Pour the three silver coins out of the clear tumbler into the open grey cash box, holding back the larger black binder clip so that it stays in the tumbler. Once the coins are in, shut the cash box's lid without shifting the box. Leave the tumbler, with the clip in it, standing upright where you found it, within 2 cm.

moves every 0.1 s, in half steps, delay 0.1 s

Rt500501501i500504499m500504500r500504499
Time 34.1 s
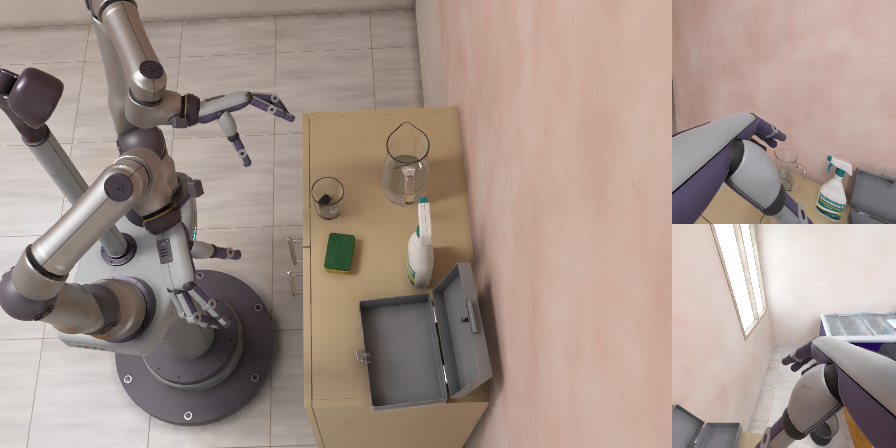C564 R444811369562578490484500401106t516488636i528615637m506616638r482616634 L454835460564564459431525432105t517512636i528385637m506384638r482384634

Rt502509501i501508497m500516496r499515494
Rt504520503i501506498m500516496r499515494
Rt504534503i501506497m500516495r499515493
Rt504534500i501506497m500513495r499514492
Rt504537495i501506497m500511496r499511494
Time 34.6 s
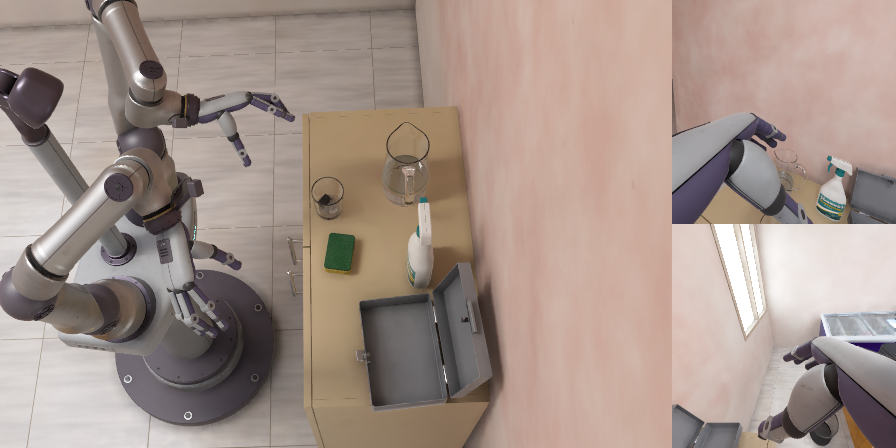C564 R444811369562578490484500401098t520514639i529623634m505635633r481634627 L454835460564564459431525432105t517512636i528385637m505384638r482384634

Rt504536490i501506497m500508497r499508495
Rt504534486i501506496m500506497r499505497
Rt504530483i501506496m500506497r500505497
Rt504527480i501506496m500505498
Rt504524478i501510493m500504499
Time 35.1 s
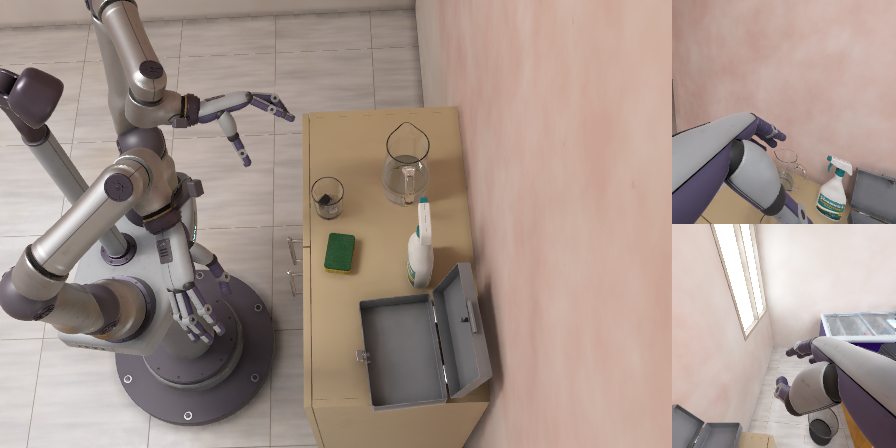C564 R444811369562578490484500401056t527567622i530633628m506648628r479646619 L454835460564564459431525432105t517512636i528385637m505384638r482384634

Rt503520478i501511492m500504498
Rt498512487i501510492m500505498
Rt495507492i501510491
R506504499496498500500i501510491m500502499 L502506502498496502500
R512508499490494501500t497501499i501510490 L506514503499490506500
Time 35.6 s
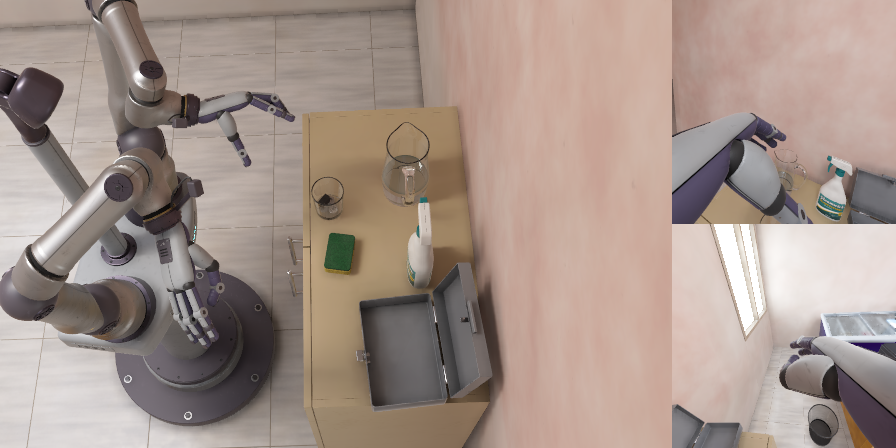C564 R444811369562578490484500401043t528591598i532647618m506654625r479647619 L454835460564564459431525432105t517512636i528385637m506384638r482384634

R522514496484488501500t499499500i501508491 L510526503497482510500
R528520494478484502500t500499501 L512534503495476512500
R531522491474482502500t500498502 L516544503493474513500
R533524491474482502500t499498502 L516552503493470511500
R535526491474482504500t499497503 L514560501495468510500
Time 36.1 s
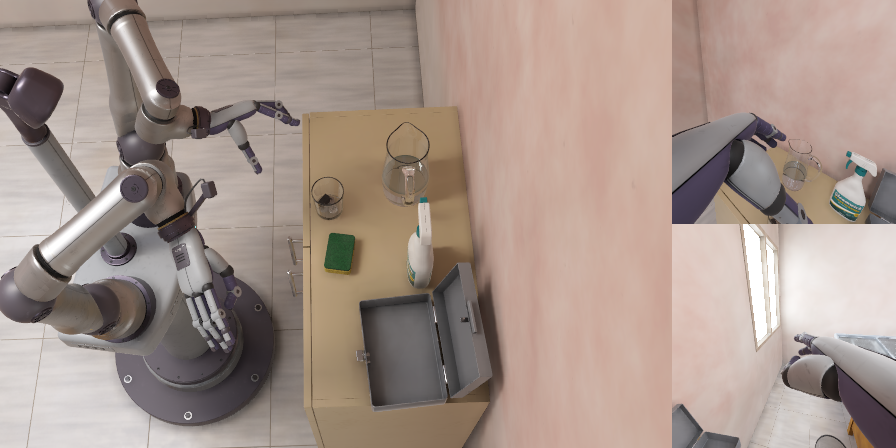C564 R451816367562577483498480402050t526590599i533658606m506655625r479647619 L457844462565569469444515418105t517512636i528385637m505384638r482384634

R533526489472480504500t499497504 L512564501495468508500
R533526489472478504500t499496505 L510570501494466504500
R533526489474480506500t498495506 L510574501496466500500
R535526487474480506500t498495507 L508580501496468494500
R533528487474478506500t499495506 L506586501495468490500
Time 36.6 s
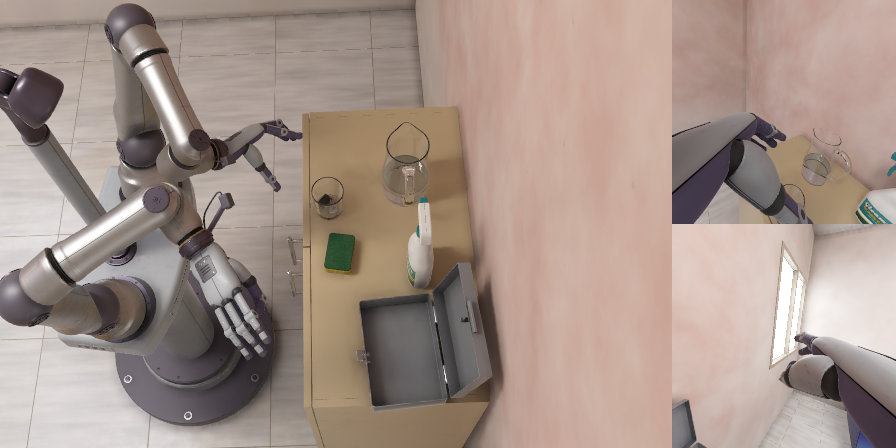C564 R461823364562575475518456412056t524584606i533658606m505655625r479647619 L461863463569571486473508404105t517512636i528385637m506384638r482384634

R531528487474478506500t499496505 L504588502497470486500
R533528487475480508500t499497504 L500590504496470482500
R531528489477480508500 L497588506496474480500
R531528489477478508500t499500503 L497588506498478476500
R531528487477478508500t499500502 L492586505498480474500
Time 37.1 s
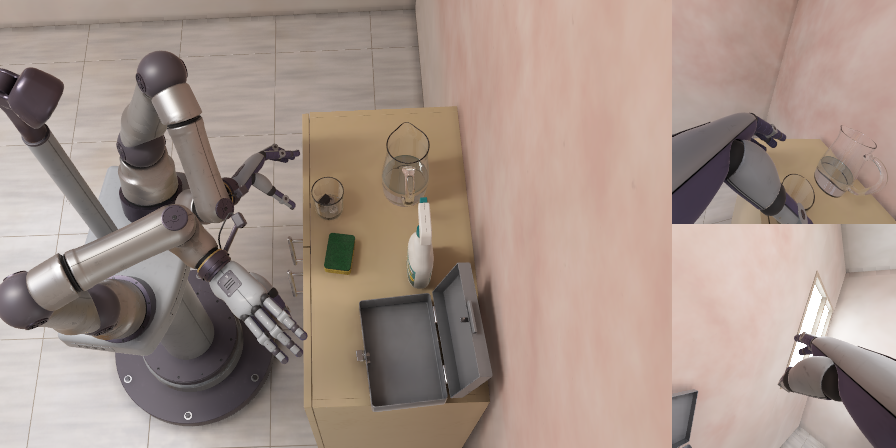C564 R469830361561573471536441428061t522579612i533658606m505655625r479647619 L462885465580560503499507400105t517512636i528385637m506384638r482384634

R531528489477478510500t499500502 L490584505498484472500
R529528491477478510500t499499503 L488584505497486470500
R527526492479478510500t500500502 L486586503497488468500
R523522492483482508500t501500502 L484584503499492470500
R520518494486486505500t500499502 L482578502499494470500
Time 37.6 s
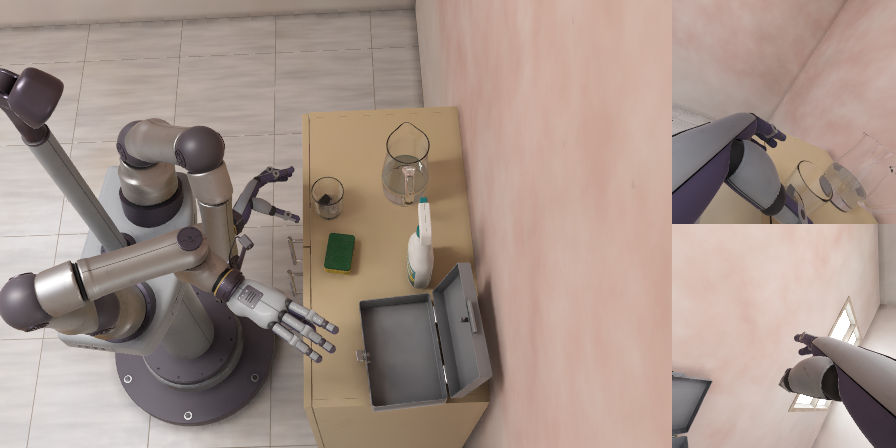C564 R477838358561572468555432452061t521579617i533658606m506655625r479647619 L460907466592535515515503401105t517512636i528385637m506384638r482384634

R512510497492490503500 L482566500500496474500
L484554499500498480500
R500500500t501500501 L488534501501500488500
R500500500500500500500t501501500
R500500500 L500502500
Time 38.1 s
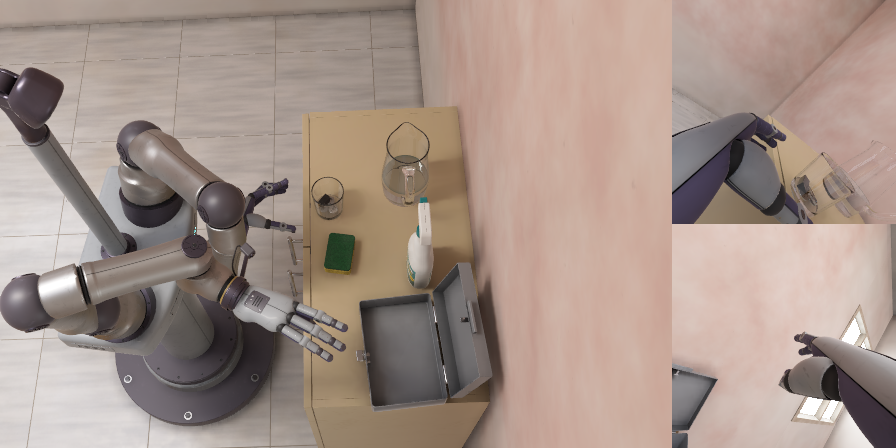C564 R480841357562572467561430462062t521578619i533658606m505655625r479647619 L455923467597514518518500402105t517512636i528385637m505384638r482384634

hold
hold
Rt500501499 L504498500r500501500
L524494504t500495501i500505501m500505500r500505500
L547492508
L559492511t500495501i499506501m500505500r500505500
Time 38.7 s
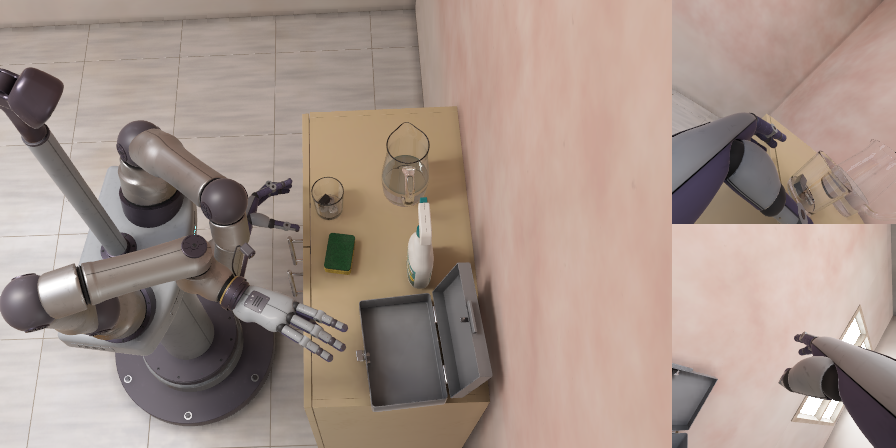C564 R480841357562572467561430462060t522580618i533658606m506655625r479647619 L459922467597514518518500402105t517509636i528388638m506387638r483387634

L567492510500500498500t500496500i500504500m500505500r500505500
Rt499500500 L569496510t500495501i500501500m500501500
L567500512t500485502i500506501m500504500
L555502511500500500500t500499500i500499500m500501500
L541504507t500493501i500505501m500504500
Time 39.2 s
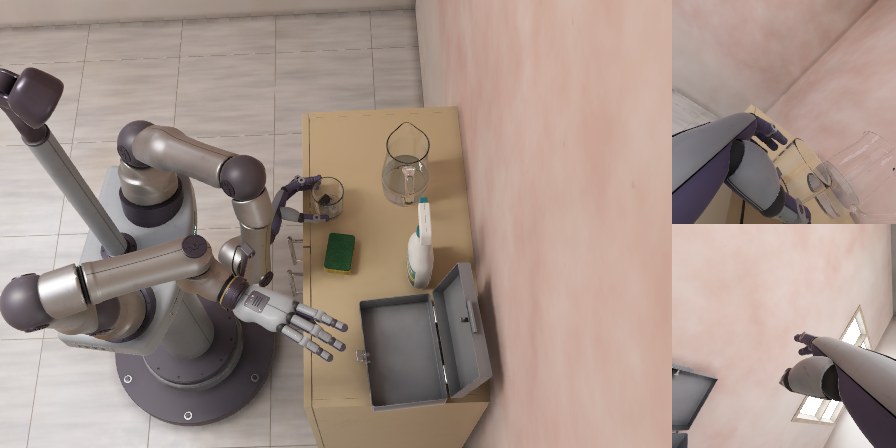C564 R480841357562572467561430462060t521580618i533658606m505655625r479647619 L476921470597514518519500402092t517501638i528393639m506392638r483393634

L522502504t500507498i500498499m500501500
Lt500499500i500501500m500502500
Lt500506499i500498499m500499500
hold
hold
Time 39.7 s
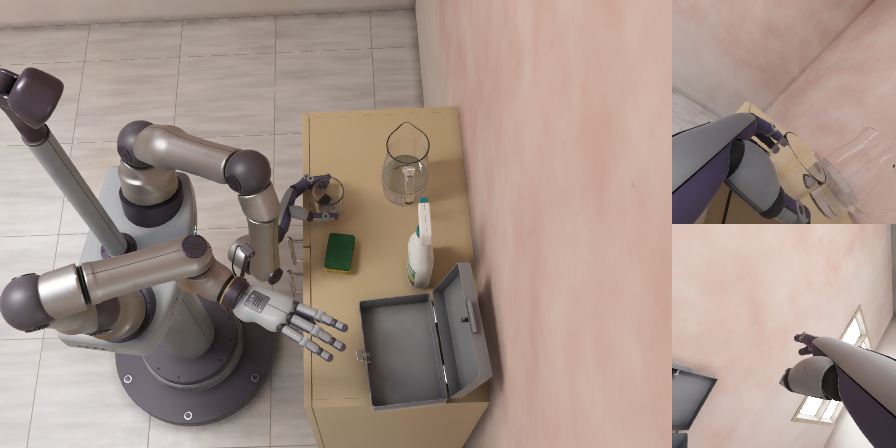C564 R480841357562572467561430462060t521580618i533658606m506655625r479647619 L481921471597514518519500402090t517501637i527394638m506394638r483393634

hold
Rt494497502 Lt500497500i500504500m500505500r500505500
Rt495497502 Li500505500
Rt496497502 Lt500497500m500505500r500505500
Rt499498502 Lt500497500i500504500m500505500r500505500
Lt500497500i500504500m500505500r500505500
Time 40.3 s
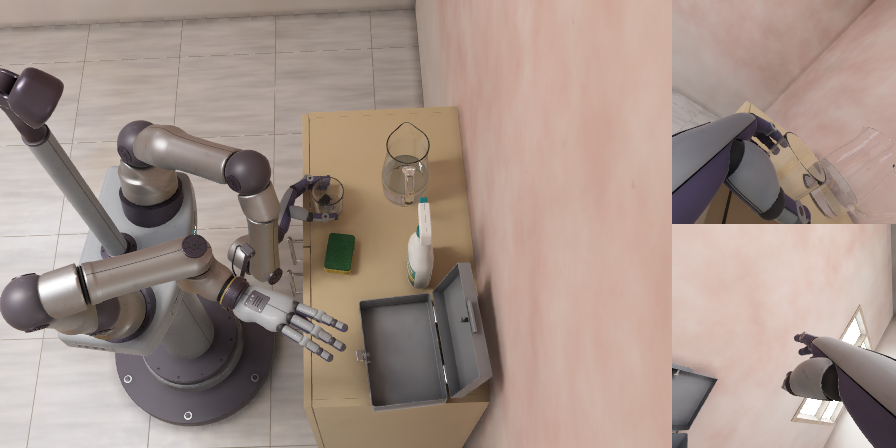C564 R480841357562572467561430462063t516577620i533658606m506655625r479647619 L481921471597514518518500402085t517500637i527398638m506398638r484398634

Li500504500m500505500r500505500
Lt500497500i500504500m500505500r500505500
Li500505500m500505500r500505500
Lt500498500m500505500r500505500
Rt501501499 Lt500497500i500505500m500500499r500505500
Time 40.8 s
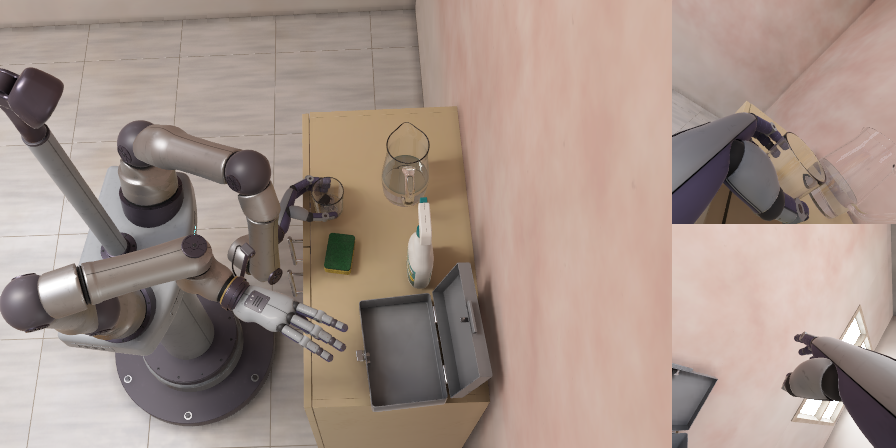C564 R480841357562572467561430462064t515576621i533658606m505655625r479647619 L481921471597514518518500402074t517496637i527404638m506406638r484405634

Li500505500m500499500r500505500
Lt500502500i500499500m500501500r500500499
Lt500494500i500503500m500503500r500501500
Lt500485500i500507500m500506500r500502500
Lt501479499i499511499m500506499r500503500
Lt501481499m500506499r500504500
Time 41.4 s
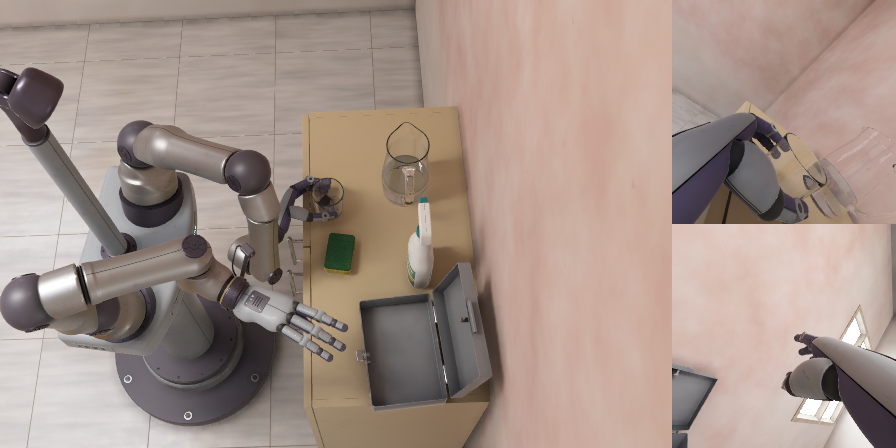C564 R480841357562572467561430462063t516577620i533658606m505655625r479647619 L481921471597514518518500402070t517494637i526408638m505408638r485408634

R504502498498498502500 L500494498t501480499i499513499m500508499
R512508495492492503500 L500480498
R519514492486486505500 L503462492502502500500i499512499
R525518490483480508500 L510450481506508497500
R527520488481478508500 L519444466512512497500
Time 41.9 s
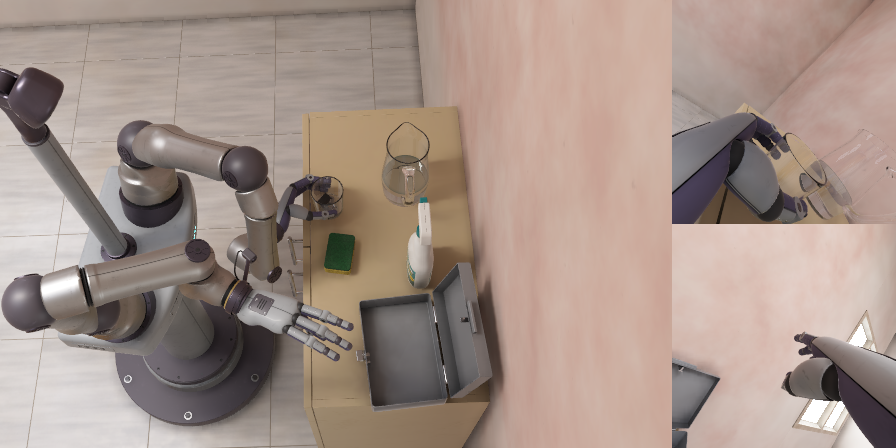C564 R483842356562571467565430469063t516577620i533658606m506655625r479647619 L482917470597514518518501402068t516494637i526409638m506409638r485409634

R529522489481476508500 L528442447518516496500
R529526489479472510500 L532442429522520498500
R529526491479472510500 L533448419524520502500
R527524492479474510500 L535454411525518506500
R528524494481474510500 L536466409527516508500
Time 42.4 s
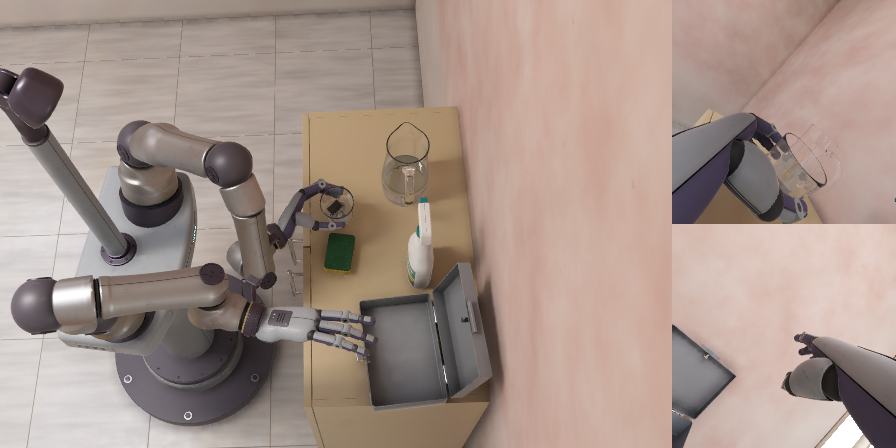C564 R491849353563571468575433500063t516577620i533658606m505655625r479647619 L489902454599511504502518402068t516494637i526409638m505409638r485409634

R528524494481474510500 L534474405527516512500
R528524494481474512500 L534482405527516516500
R528522494481474512500 L534488409527516516500
R528522494481474512500 L535494415528516518500
R530522493481472512500 L533498417528516520500
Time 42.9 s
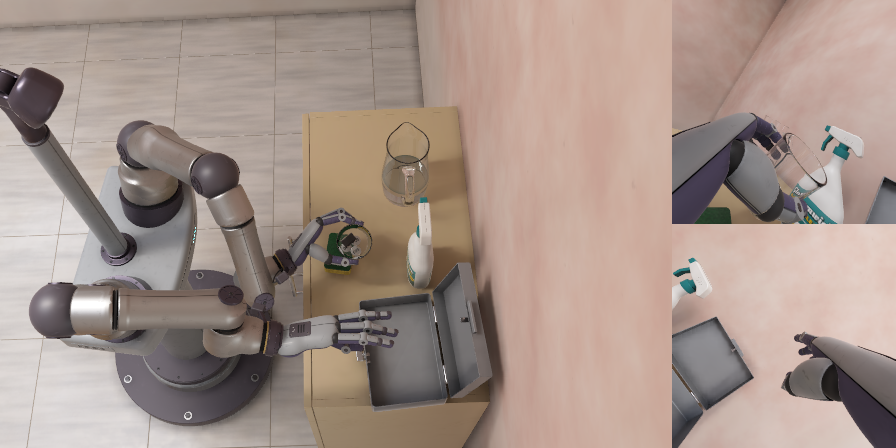C564 R498856351563572470577445531063t516577620i533658606m505655625r479647619 L499896428597523495485541410068t516494637i526409638m506410638r485409634

R529520491481474512500 L534500425526516518500
R529520491479476512500 L536504429526518518500
R528520494479476512500 L535506435524518518500
R529524491479474512500 L535506441524520518500
R529524489479476512500 L538504447526520518500
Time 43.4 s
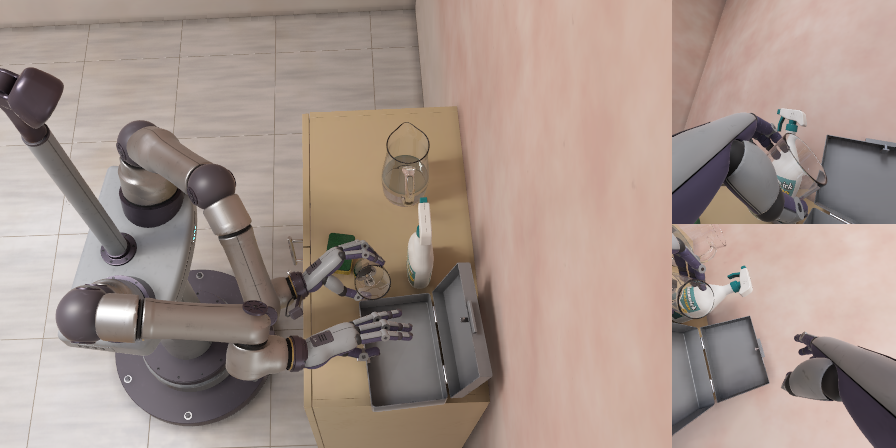C564 R506861349562573472572461557063t516577620i533658606m505655625r479647619 L507896408591540490467557425068t517494637i526409638m505410638r485409634

R529522489479476512500 L540504454526522518500
R529522489479476514500 L541504460523522516500
R529524489477478514500 L543504468523524514500
R529524489475478514500 L544506478523524514500
R529524489475478514500 L543502488521522512500
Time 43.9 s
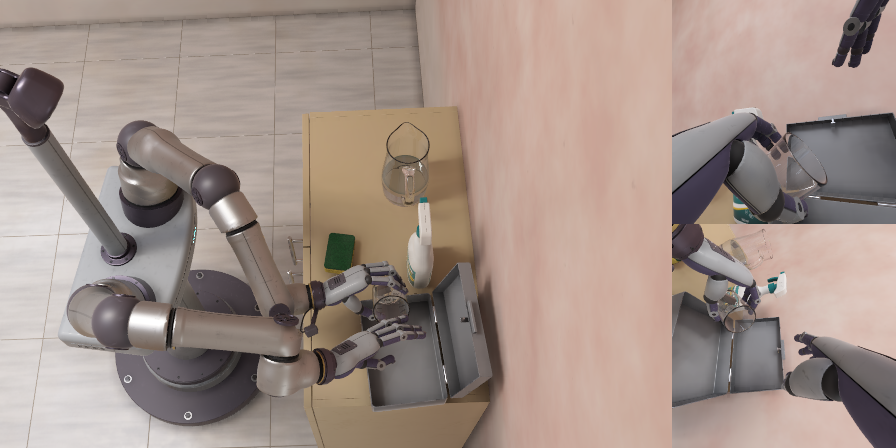C564 R514869346559575470558486580063t516577620i533658606m506655625r479647619 L518898394580558485443566451068t517494637i526410638m506410638r485409634

R529524489477480514500 L540502497517520509500
R529524489475482514500 L535502505513518507500
R529524491473482514500 L527500508511514507500
R527524492473484516500 L517500507508508503500
R528524494473484516500 L506500503502504502500
